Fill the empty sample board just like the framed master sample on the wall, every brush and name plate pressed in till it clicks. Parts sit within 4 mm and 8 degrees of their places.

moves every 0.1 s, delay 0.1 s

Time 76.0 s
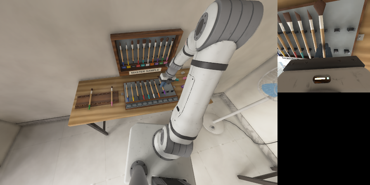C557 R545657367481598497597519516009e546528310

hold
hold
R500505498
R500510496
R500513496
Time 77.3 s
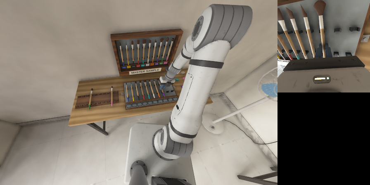C557 R545664365481598497597520516009e547530315

R500502500
R500498500
R500497500
hold
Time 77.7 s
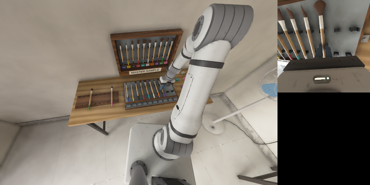C557 R545664365481598497597519516009e547530313

hold
R500498500
R500499500500500500513
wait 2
R500500500
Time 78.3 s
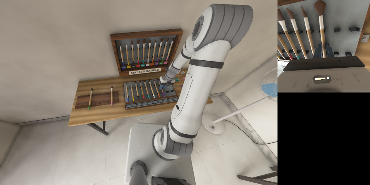C557 R545664365481598497597520516022e547530314

hold
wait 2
R500496500
R500492500
R498487499
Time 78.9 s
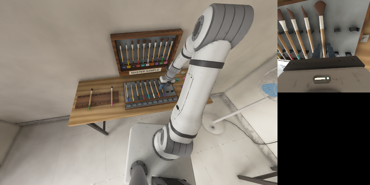C557 R545662365481598497597519516022e546529313

R495483498
R485481497500499499500
R474481495
R461485493500500498500
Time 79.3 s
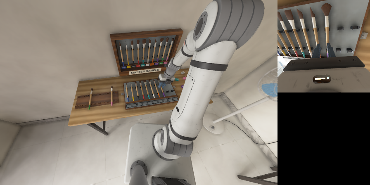C557 R537654364482598497597518516022e542526306

R452489491
R447494490500500498500
R447498490
R447500490500500499500
